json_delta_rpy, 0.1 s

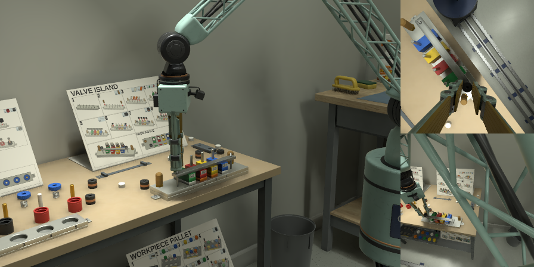R 364 -717 107, -1 0 -100, 99 16 -1, 27. Base. Camera 1758 -305 621, -93 -23 -28, -23 97 -2

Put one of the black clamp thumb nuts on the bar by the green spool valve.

{"arm": {"position": {"x": 0.0, "y": 0.1, "z": -1.9}, "grip": 0.00}}
